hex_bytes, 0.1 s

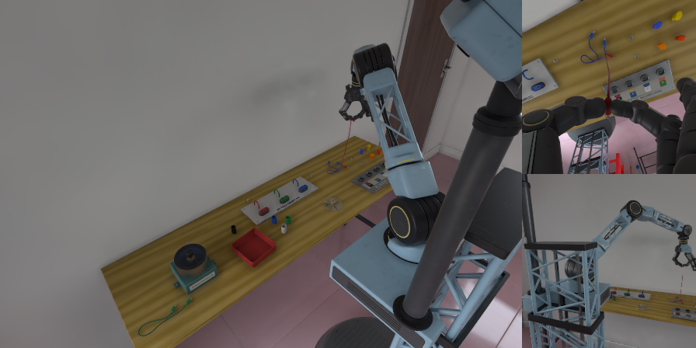R 446 722 1454, 1 100 2, 98 -1 21, 4, tips 0 -16 157, 30 100 174, 0 12 160, -30 100 174. Base. Camera 1051, -3 59 81, 100 5 0

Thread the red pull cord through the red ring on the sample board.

80F80B77F8167E48A5FFF800800800800800800800800800800800800800800800
